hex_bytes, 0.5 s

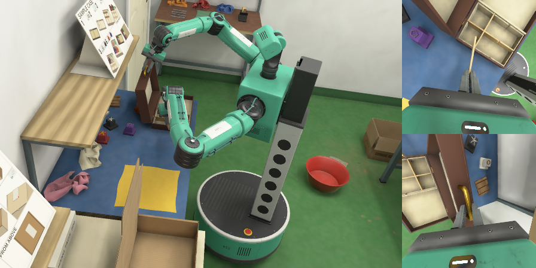R -158 976 1773, -35 94 2, -93 -35 5, 16. L -20 1117 1527, -8 96 28, 95 -1 30, 3. Base. Camera 2007, 8 61 79, 99 -13 0

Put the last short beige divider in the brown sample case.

800800800800800800DB49B5A3295272786AAC1FFF800800800
